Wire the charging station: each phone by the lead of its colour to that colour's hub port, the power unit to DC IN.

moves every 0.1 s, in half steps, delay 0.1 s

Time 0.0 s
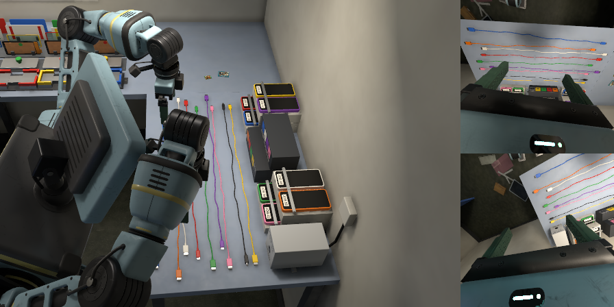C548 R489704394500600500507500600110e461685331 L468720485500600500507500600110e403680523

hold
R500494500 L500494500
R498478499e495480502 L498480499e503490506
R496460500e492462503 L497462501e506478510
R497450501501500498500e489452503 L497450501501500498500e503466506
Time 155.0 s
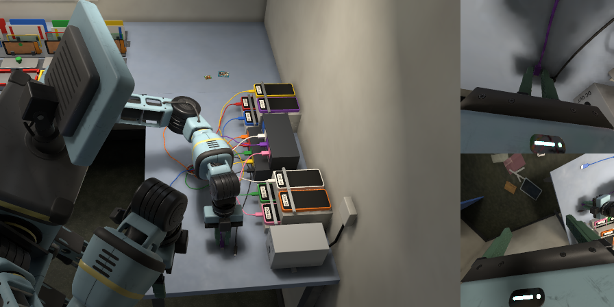C548 R480706353500600500507500600110e438685298 L512796419503597474599500510018e477743503

L500504500
hold
hold
L498500499
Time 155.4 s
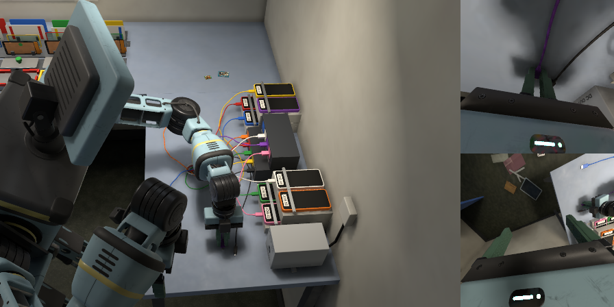C548 R480706353500600500507500600110e438685298 L512797419503597474599500510011e477743503

L499484502
L499462506500496500500
L502426513500484500500e505460516
L505398521500472500500e507446522
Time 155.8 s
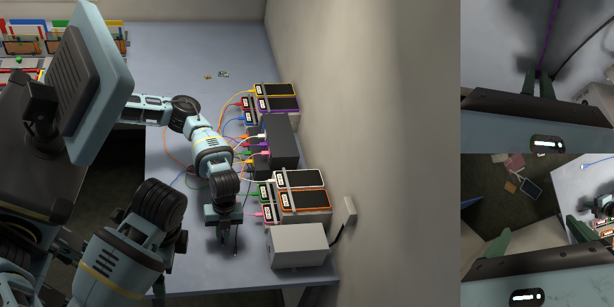C548 R480706353500600500507500600110e438685298 L512789420504597474599500515011e477739505

L507384535500466500500e504442531
L508392554500462500500
L513420583500460500500
L514454611499460502500
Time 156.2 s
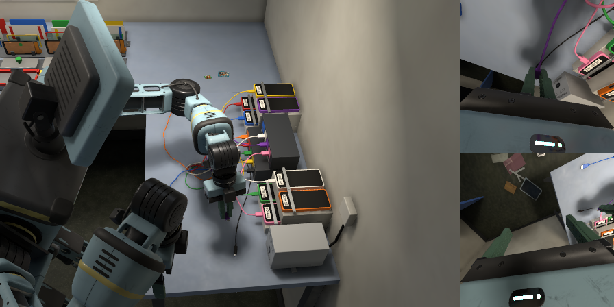C548 R480706353500600500507500600110e438685298 L514767432512597477591499542011e476729515

L517482628499460502500
L519494632502462501500e449490589
L519500632502462501500e446490582
L517500631500460500500e442492576
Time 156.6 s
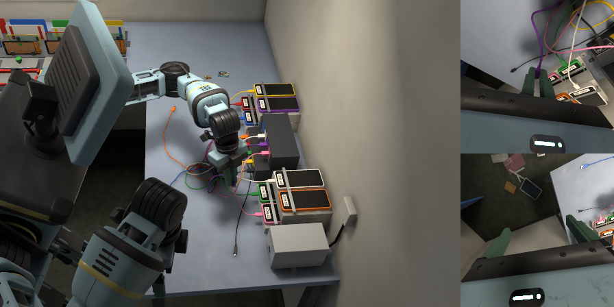C548 R480706353500600500507500600110e438685298 L518764460517597480575500566011e466727534

L516500633500460500500e442492567
L516498633500460500500
L517500631500460500500
L519500632502460501500
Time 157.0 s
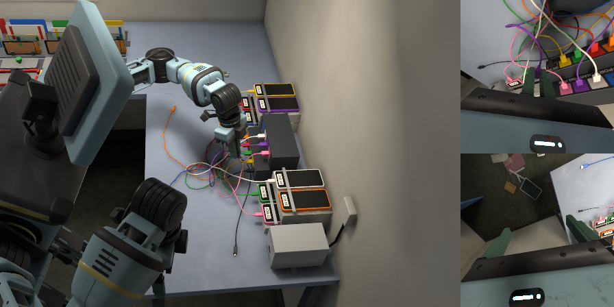C548 R480706353500600500507500600110e438685298 L522764489522596486551501586011e453725547

L519498632502460501500
L516500633500460500500
L516500633501460498500e461488527
L516500633503460499500e469486520
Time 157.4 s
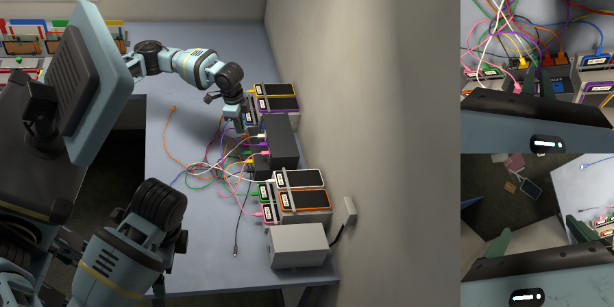C548 R480706353500600500507500600110e438685298 L526764514525597492527501596011e446725553

L517500631502460501500
L521506624500462500500
L526520602500468500500
L531532575503474499500
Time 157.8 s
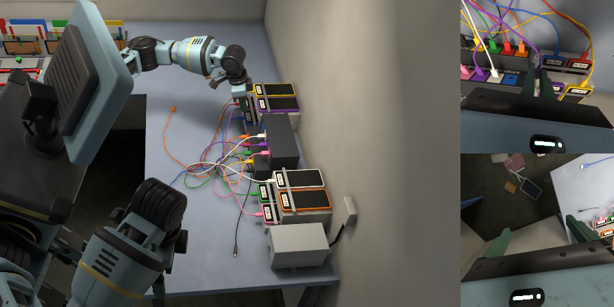C548 R480706353500600500507500600110e438685297 L531766543525597500496501600011e441724556

L528534546503484499500
L520528526
L514518512501498498500
L509510505
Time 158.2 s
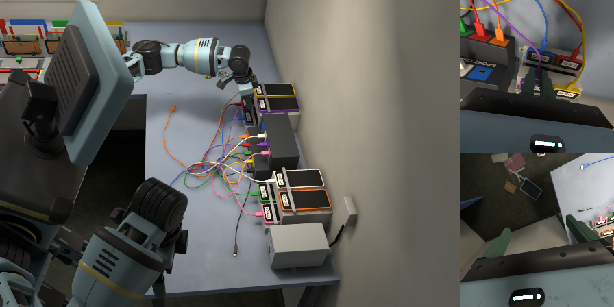C548 R480706353500600500507500600110e438685297 L536772550526597503489500599011e445726553

hold
hold
hold
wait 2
L504500502
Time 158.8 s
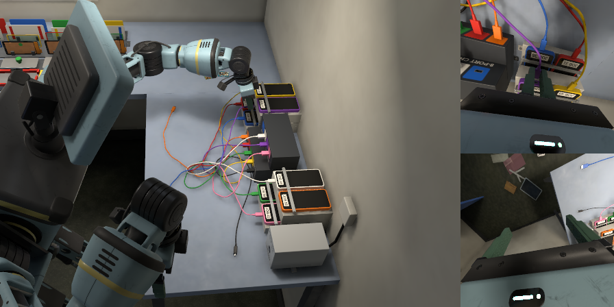C548 R480706353500600500507500600110e438685297 L536772550526596503489500599011e445726553

L508498506
L511498506
L512500504
L512502502
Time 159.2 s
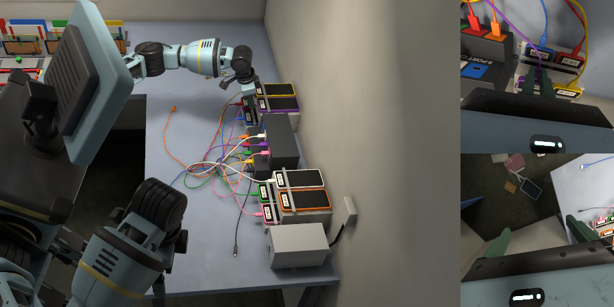C548 R480706353500600500507500600110e438685297 L538772551526597503489500599011e447726552

L517500502501500498500
L521502502500502496500
L526502502502500492500
L525502504502500492500
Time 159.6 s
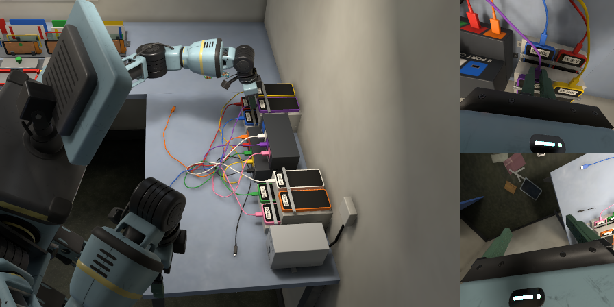C548 R480705353500600500507500600110e438685298 L540772551526597503489500599011e449726550

hold
L511502501499500497500
L502500501500500500500
L500500500
